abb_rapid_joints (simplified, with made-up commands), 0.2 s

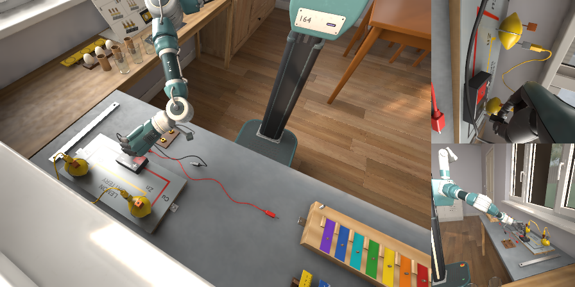R joints 71 51 -106 87 2 -70 43, 633 -396 89, 18 -87 -47, 98 21 -1, 2, tips 16 33 124, 16 55 126, 6 45 63, -10 43 56, -22 42 50. Torso joints 661. Base. Camera 829 17 636, -51 -24 -83, -44 90 1
MoveAbsJ [71.1,51.0,-105.5,87.0,2.3,-69.6,42.6], v10, fine, tool0;
g_MoveTo 1.6;
Set_thumb [16.2,33.3,124.4];
Set_index [16.3,55.4,125.6];
Set_middle [6.3,44.6,62.9];
Set_ring [-10.0,42.9,55.9];
Set_little [-22.1,42.3,50.5];
Set_torso [660.7];
Set_base [0.0,0.0,0.0];

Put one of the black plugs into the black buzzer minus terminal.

MoveAbsJ [70.8,50.9,-105.5,86.4,2.0,-69.2,43.0], v20, fine, tool0;
g_MoveTo 0.0;
Set_thumb [16.6,43.3,121.4];
Set_index [17.4,45.4,121.7];
Set_middle [6.3,44.6,62.8];
Set_ring [-10.1,43.1,55.8];
Set_little [-21.8,42.3,50.3];
Set_base [0.1,0.1,0.0];
